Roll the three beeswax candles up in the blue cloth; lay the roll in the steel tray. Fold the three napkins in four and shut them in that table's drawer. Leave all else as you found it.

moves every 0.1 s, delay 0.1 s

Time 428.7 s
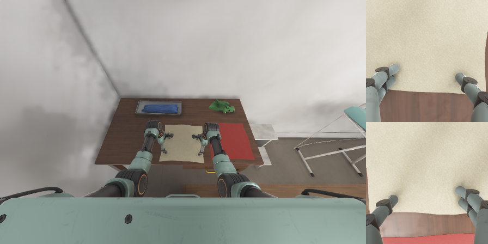C554 R531702341483599499504502600101t500441646i512556647m488561646e552624265 L473701344521598498495499400098t500558646i512446647m488439646e458623269 E500555

R501498497t500498499i500504500m500499501 L502497498498500500500t500503499i500494499m500501500
R501497499t500493499i500509500m500506501 L502497500t500508500i500490500m500493500
R502498502t500491500i500510500m500508501 L502498503500500501500t500509500i500489500m500491500
R502500506501501500500m500506500 L502500506501500501500
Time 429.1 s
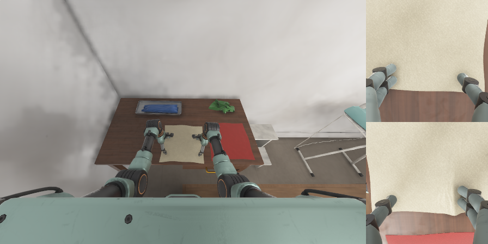C554 R532700342483599498505503600116t500433646i512566647m488566647e552624265 L473700345520598497495498400116t500567646i512434647m488433647e459623270 E500555

R503502510502501500500t500496500 L502501509501500500500
R503502512502500501500 L502501512501500500500
R503501513m500501500 L502501513
R502501511501500500500 L502501511501500500500
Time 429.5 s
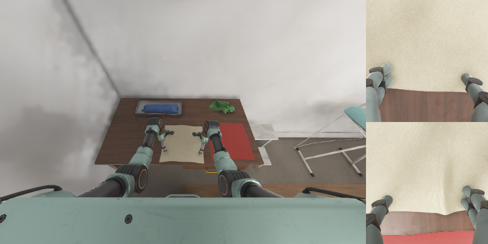C555 R532701346482598500505501600120t500431646i512568647m488568647e553622270 L474700349520598497495498400120t500569646i512432647m488432647e458620275 E500555

R502501508502500500500 L502501508502499500500
R502502504 L501502505
R502503501 L501503501501500500500
R501504500 L501504499
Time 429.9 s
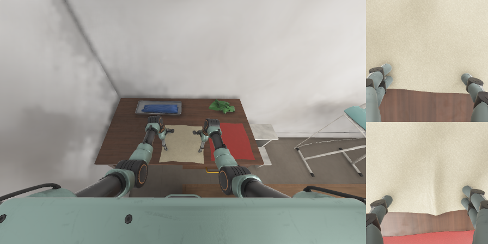C555 R532701349483598501505500600121t500431646i512568647m488568647e554622272 L474701352521598499496500400120t500569646i512432647m488432647e458619277 E500555

R501505499 L501504499
R501504499 L501503499
hold
hold
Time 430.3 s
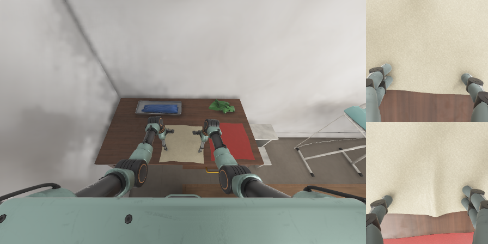C554 R532702349483598502505499600121t500431646i512568647m488569647e554621273 L474702352521598500495501400120t500569646i512432647m488431646e458619277 E500555

Rm500499500 L502502499m500501500
hold
hold
R501503499500501500500 L501502499
R501504499501501500500t500501500 L501503498501500500500m500501501
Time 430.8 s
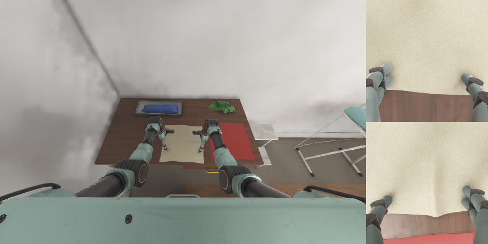C554 R532702350483598502506499600121t500430645i512568647m488568646e554621273 L474702353521598501496501400120t500569646i512432647m488432646e458619277 E500555

R501504498 L501504498
R501504498501500500500m500499500 Lm500501501
Rt500503501m500498500 Lt500498500i500501500m500502500
Rt500509503i500494502m500493502 Lt500491502i500507502m500507502
